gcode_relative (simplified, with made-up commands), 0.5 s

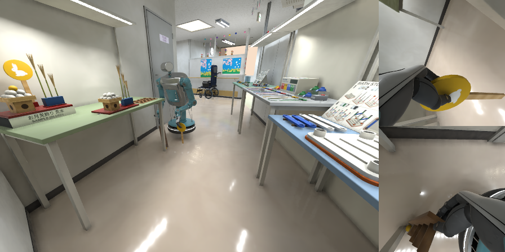R 357 -115 270, 43 64 -63, -40 -49 -77, 7, tips 14 32 124, 22 52 125, 5 55 125. L 395 296 366, -14 49 -86, -96 -28 0, 3, tips 17 -34 124, 25 -51 125, 4 -54 125. Base. Camera 1714 1337 1036, -77 -53 -37, -56 83 -1

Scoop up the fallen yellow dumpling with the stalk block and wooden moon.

T1 G91 G1 X2.2 Y4.0 Z0.7 A0.0 B0.0 C0.0 S0.0
T2 G91 G1 X0.0 Y0.0 Z0.0 A0.0 B0.0 C0.0 S0.0
